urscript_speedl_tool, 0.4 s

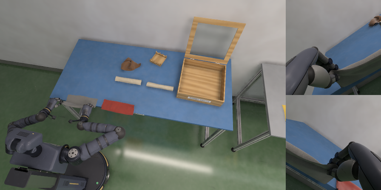R -524 1403 635, 1 80 60, 9 -60 80, 0, tips 15 38 126, 22 52 126, 3 50 127, -13 47 122, -28 49 109. L -775 1398 686, 23 81 53, -23 58 -78, 0, tips 16 -38 125, 24 -49 125, 5 -47 126, -12 -47 122, -27 -49 109. Base. Camera 2341, -3 88 47, 100 4 0

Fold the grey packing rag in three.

speedl(in_tool([-0.006, 0.053, 0.022, 0.58, 0.05, 0.08]), a=5) # right
rq_move(254) # right
set_thumb([0.000, 0.000, 0.000]) # right
set_index([0.000, 0.000, 0.000]) # right
set_middle([0.000, 0.000, 0.000]) # right
set_ring([0.000, 0.000, 0.000]) # right
set_little([0.000, 0.000, 0.000]) # right
speedl(in_tool([-0.005, -0.053, 0.020, -0.57, 0.04, -0.07]), a=5) # left
rq_move(255) # left
set_thumb([0.000, 0.000, 0.000]) # left
set_index([0.000, 0.000, 0.000]) # left
set_middle([0.000, 0.000, 0.000]) # left
set_ring([0.000, 0.000, 0.000]) # left
set_little([0.000, 0.000, 0.000]) # left
set_base([0.000, 0.000, 0.000])
